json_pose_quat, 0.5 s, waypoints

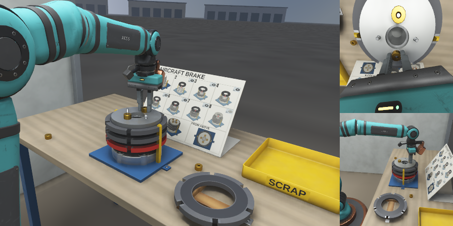R 685 -79 174, 0 0 -100, 15 99 0, 23. Camera -146 -336 482, 92 18 -35, 21 -98 4
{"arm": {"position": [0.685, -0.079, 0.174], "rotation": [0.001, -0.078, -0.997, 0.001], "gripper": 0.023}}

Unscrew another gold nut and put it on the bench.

{"arm": {"position": [0.686, -0.079, 0.173], "rotation": [0.000, 0.497, -0.868, 0.001], "gripper": 0.000}}
